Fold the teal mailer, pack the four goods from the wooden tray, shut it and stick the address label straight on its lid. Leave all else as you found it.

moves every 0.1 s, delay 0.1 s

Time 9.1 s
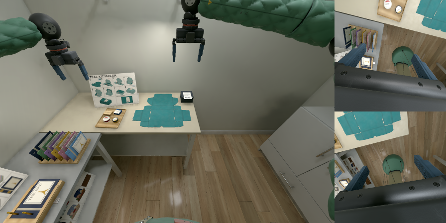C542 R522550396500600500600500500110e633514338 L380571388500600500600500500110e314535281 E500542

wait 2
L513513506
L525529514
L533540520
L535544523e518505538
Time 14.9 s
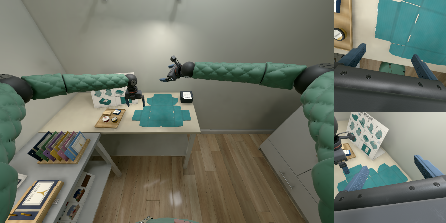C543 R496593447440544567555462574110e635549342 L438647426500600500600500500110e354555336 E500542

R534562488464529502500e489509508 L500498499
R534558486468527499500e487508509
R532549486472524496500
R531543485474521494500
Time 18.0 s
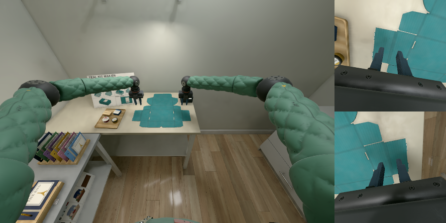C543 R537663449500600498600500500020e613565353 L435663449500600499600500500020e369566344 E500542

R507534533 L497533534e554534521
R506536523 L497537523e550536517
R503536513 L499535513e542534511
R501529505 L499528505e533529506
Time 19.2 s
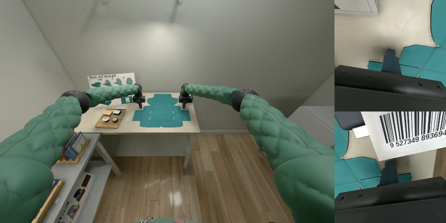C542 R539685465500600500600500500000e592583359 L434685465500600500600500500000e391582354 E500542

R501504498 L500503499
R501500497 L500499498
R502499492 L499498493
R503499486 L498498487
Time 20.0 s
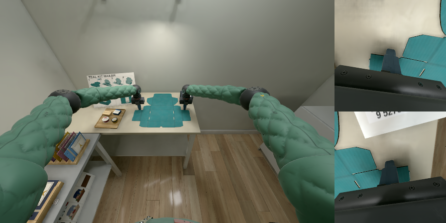C543 R540685456500600501600500500000e601579355 L433685456500600500600500500000e382580349 E500542

R501499476 L501498476e494502497
R501499473 L501499473e491500495
R500499470 L501498471e490501494
R500500469 L499498470e490503494
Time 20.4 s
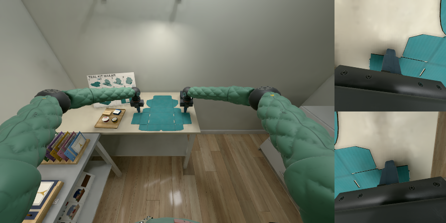C543 R540685446500600501600500500000e610577352 L433684446500600501600500500000e374577345 E500542

R500499470 L500499470e491503494
R500499470 L501499471e491504493
R501499471 L500498471e490503492
R500499472 L501499471e492503494
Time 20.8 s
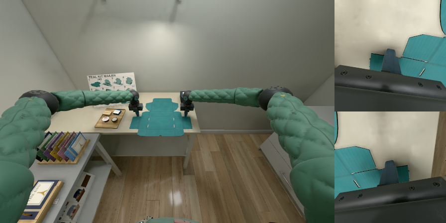C543 R540685434500600500600500500000e618575349 L433685434500600501600500500000e365575341 E500542

R500499471 L500499472e492501494
R500499473 L501499473e494502495
R501499477 L500498477
R500499482 L501499482
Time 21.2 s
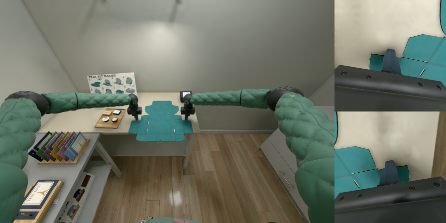C543 R540685423500600500600500500000e625574346 L433685422500600500600500500000e358573336 E500542

R501499486 L500499487
R501496490 L500498490
R499481496e497492503 L501490495
R494466499501499500540 L501481500500499499500
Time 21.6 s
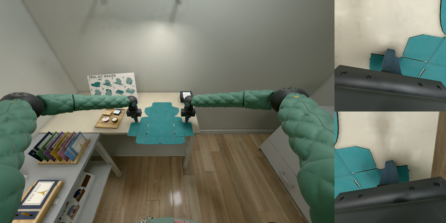C543 R540684418500600500600500500000e628573345 L432685418500600500600500500000e354573334 E500542

R479466492508495502540 L501473504499496496500
R463477480516491505540 L500472506496492493500e502497502
R453486472520488507540 L502474514493485488500e505504503
R451493470520487507540 L506480522492480483500e509514505
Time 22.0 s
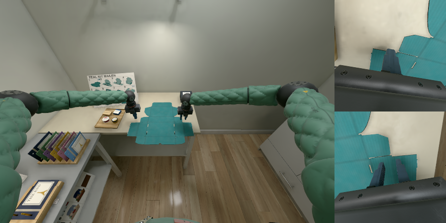C543 R529672413495599515599503510038e631566344 L433674420507600497599493509000e352570333 E500542

R448497468521487507540 L508491529491477480500e514524507
R448497469521487507535 L509499531490477479500e518530508
R448497468521487507500 L509502531490477479500
R450497470521487507500 L507502529491477480500
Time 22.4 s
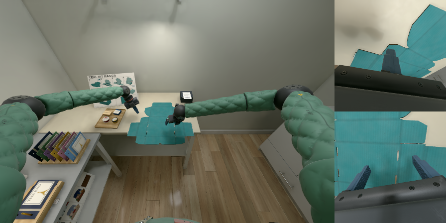C543 R507671401481589542595507530102e630570344 L436671433537592490585470543000e355576333 E500542

R450503474522487508500e484542500 L507501524492477480500
R454510481522487508500e483546498 L506500519492477480500
R464515490521487507500e487548493 L505500516491477480500
R475516496520488506500e493546488 L505501514491477480500
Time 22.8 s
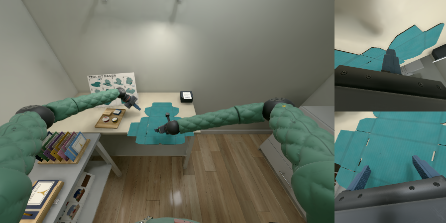C543 R487673391462570561587504549102e625586344 L438672443565576496554457572000e358588333 E500542

R488510499513493504500e497529491 L505501511491477480500
R497504500505497502500 L503500509492479481500
R501499501 L502499504495487488500
hold
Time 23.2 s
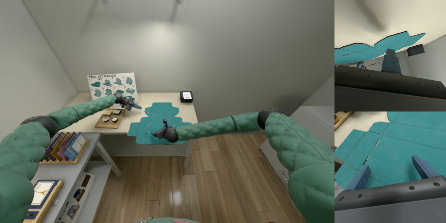C543 R481677391453558567582500558102e623598341 L440673448582556511517458589000e357599328 E500542

L501497499500499499500
L501498499
R501499499
hold
L501497498
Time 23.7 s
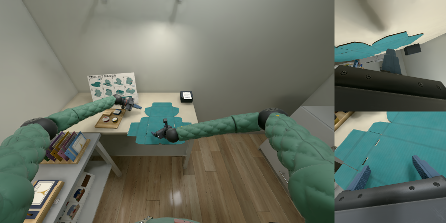C543 R482677391453558567582500558102e624598340 L440673449583554512514458590000e357601327 E500542

L501496497
hold
hold
hold
R501504499 L502500499
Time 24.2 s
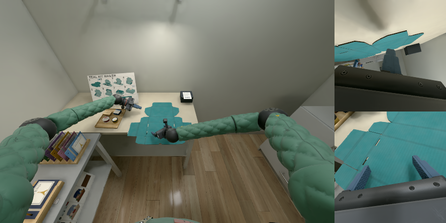C543 R482677391453558567582500558102e624598341 L440672448583554512514458590000e357601326 E500542

R500509499 L502501500
R500512498 L501502500
R500511498501500500500 L500501500
R500507498505500498500e493509500 L500502500
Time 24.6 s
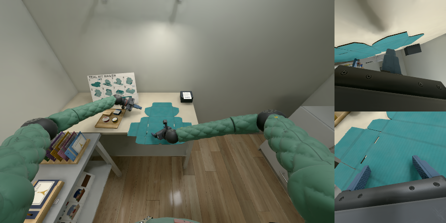C543 R481681391453558567582500558102e623601340 L440673448583554512514458590000e357602327 E500542

R500502498509501496500e491509501 L501501500
R501502497510501495500 L501502500
R501502498511501495500 L501502500500500501500
R501502499511501495500 L501502500
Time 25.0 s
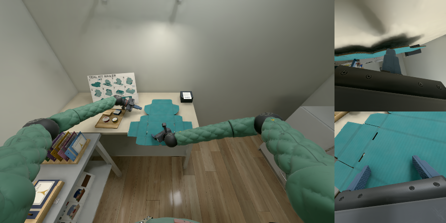C542 R481682391456552573582490557102e621605339 L440675449583554512514458590000e358602327 E500542

R501502499510502495500e489509502 L504501500
L517501500e516504510
R501502500502501498500 L530500499e519504513
L538499499e522505514
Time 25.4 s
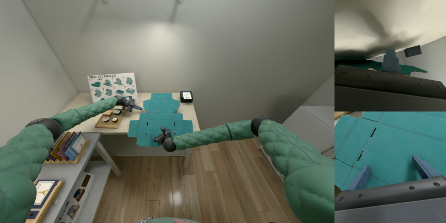C542 R481682390460544580582478553102e619608339 L442676450583555512515458590000e360603329 E500542

R501502501499500500500 L537499499e522506513
R501502501495499502500 L533499499e521506512
R501503502490499504500 L526499499e519506510
R501504502488499505500 L513498500
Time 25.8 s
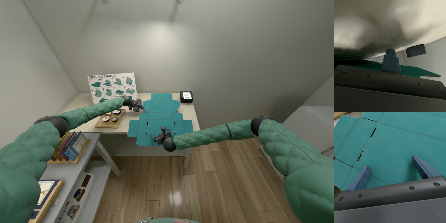C542 R481682390459546579582481554102e619608339 L458677450583555512515458590000e365603333 E500542

R501506502487499506500 L506498499
R501509501487499506500
R502512501487499506500
R502512500491500505500
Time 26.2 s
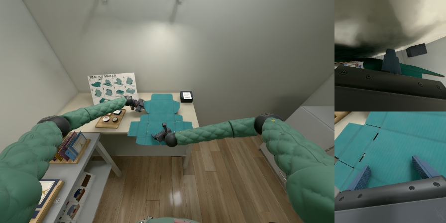C542 R481682392454554571582495557102e622605339 L461677450583555512515458590000e367604334 E500542

R502512499e498501501
Re496501502
R501512498495500501500
hold
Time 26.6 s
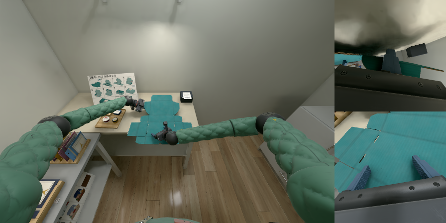C542 R481682392452555568582500557102e623604340 L461677450583555512515458590000e367604334 E500542

hold
L502482495501500498500
L504467490501501496500
L503462484502503495500
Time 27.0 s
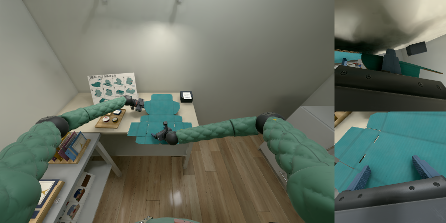C542 R481682392452555568582500557102e623604339 L461673449584553512514457589000e366604333 E500542

L502465479503504495500e486495492
L502469474504504495500e483496489
L502470471505505495500e483498487
L502476468505505497500e483498486
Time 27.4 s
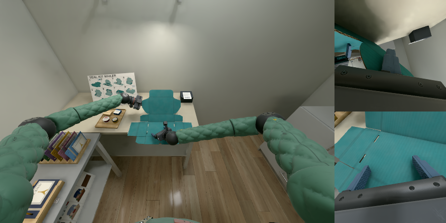C542 R481682392452555568582500557102e623604340 L462659440588546510515451586000e356600327 E500542

L501479465504504499500
L501484463504504500500
L501488462505503500500
L501494461504503500500
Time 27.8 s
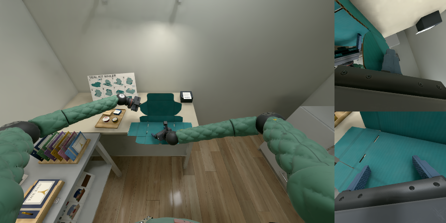C542 R481682392452555568582500557102e623604340 L462652425589544508519445581000e346598319 E500542

L500499461503502501500e484497483
L501504461e486498484
L501508462e488502483
L501513463e490506483
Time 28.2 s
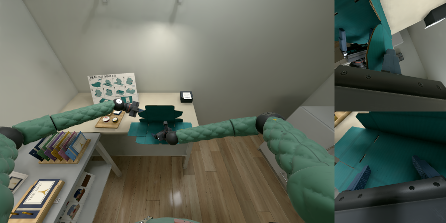C542 R481682392452555568582500557102e623604340 L462652409589545509521442579000e337596310 E500542

L500514467e492507485
L501510478e497507492
L501501495e502504501
L500492514e509501512
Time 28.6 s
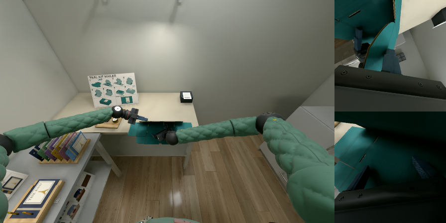C542 R481682393452555568582500557102e623604340 L462657399589544509521442579000e333597303 E500542

L500485530e514500519
L500483538e518500524
L499487540e520501526
L498492541498499500500e522504525
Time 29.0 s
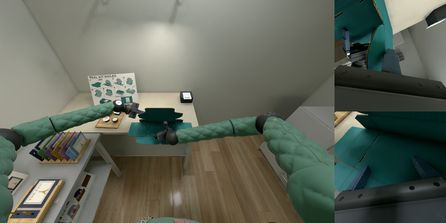C542 R481682393452555568582500557102e623604340 L462652411589544508522442579000e336596309 E500542

L498498540497498500500e525506526
L498504541496498500500e528507527
L498510540495497500500e530509527
L499515537495496500500e530510525
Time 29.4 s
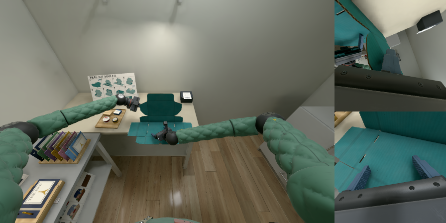C542 R481682392452555568582500557102e623604340 L460653429589544507520447582000e345597319 E500542

L497517533495495501500
L489512521
L480505509500499501500
L469502502505503504500
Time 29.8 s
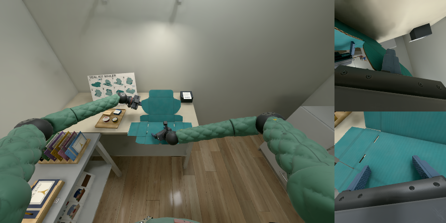C542 R481682392452555568582500557102e623604339 L456659440589545509516452586000e354600325 E500542

L464503501511508508500
L464507499517513513500e499491504
L468513495521516516500e497489502
L478521488523518518500e496493499
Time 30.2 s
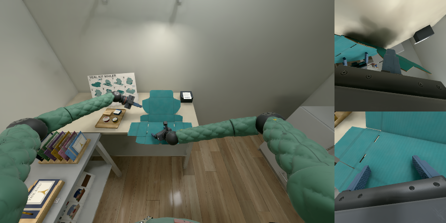C542 R481682392452555568582500557102e623604340 L442662441583555507534440572000e351598324 E500542

L490528481525519519500e496498498
L506530481525519519500
L517527485523518518500
L524521491518514514500
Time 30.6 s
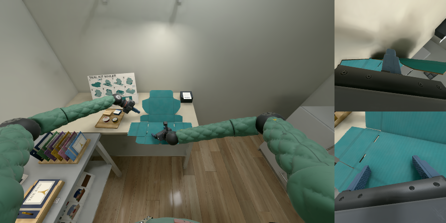C542 R481682392452555568582500557102e623604340 L438672435570571508563434540000e347595321 E500542

L524515493512509509500
L514507486506504504500e503500503
L506500476502502501500
L500491472501500498500
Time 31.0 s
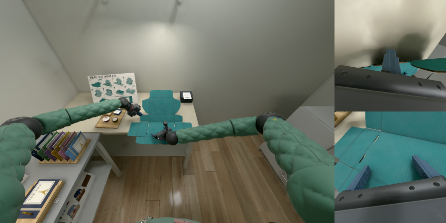C542 R481682392452555568582500557102e622604339 L446680429560579514577438516000e348595323 E500542

L502489471500500496500
L507489473500500495500
L515488477
L521488483500500498500
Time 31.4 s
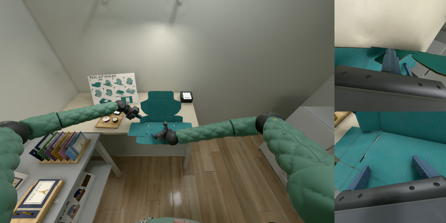C542 R481683392452555568582500557102e623604340 L448675418564575514574434516000e341593316 E500542

L526488488e505496508
L528493493
L529497498
L529502503
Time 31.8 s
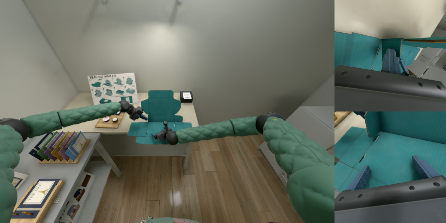C542 R481682393452555568582500557102e623604340 L459672414565575514573433516000e341591317 E500542

L526506507
L523511511
L518513514
L511509510
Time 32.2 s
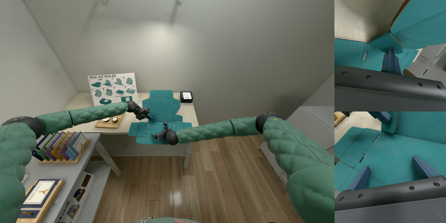C542 R481682393452555568582500557102e623604340 L469676418565574514573433516000e348595323 E500542

R502510497495501501478 L505502501
R503499489495504501500 L508498485e500498501
R504488480494508500500 L515496470
R505484470494514500500e496504500 L519494463
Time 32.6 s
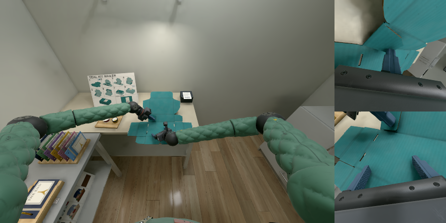C542 R482682389455557569584501554089e623603339 L473677415565574514573433516000e351595324 E500542

R508486460495520499500e490514498 L519492464501502501500
R511493455495523498500e485524496 L517494478503511507500
R511496456495523497500e481528496 L515499494506522513500
R511499457496524497500e478531495 L516503503507529517500
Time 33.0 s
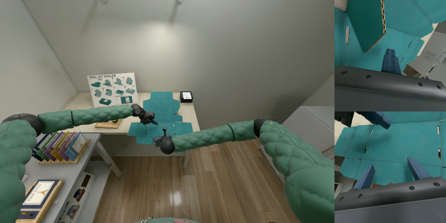C542 R485677374476563574596502528080e621609338 L480675405562578510578438506000e349592325 E500542

R511504460496523497500e476532493 L514508504508532520540
R508516470498516498500e482528492 L509510503508533521540
R505526481499509499500e489523491 L504511501509534521540
R503526492e494516492 L501510499509533520540
